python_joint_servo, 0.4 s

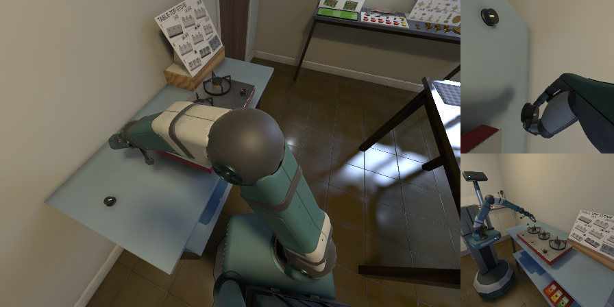R joints -67 29 96 3 -54, 339 616 142, 61 19 -77, -30 96 1, 15, tips 15 25 124, 15 67 125, 6 44 63. Torso joints 479. Base. Camera 9 184 658, 54 8 -84, 14 -99 0
arm.servo_j([-1.172, 0.504, 1.670, 0.053, -0.935])
arm.gripper.move(0.015)
arm.move_thumb(0.015, 0.025, 0.124)
arm.move_index(0.015, 0.067, 0.125)
arm.move_middle(0.006, 0.044, 0.063)
torso.move(0.479)
base.move(0.000, 0.000, 0.000)

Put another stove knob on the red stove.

arm.servo_j([-1.146, 0.235, 2.034, -0.032, -0.939])
arm.gripper.move(0.000)
arm.move_thumb(0.016, 0.035, 0.122)
arm.move_index(0.016, 0.059, 0.123)
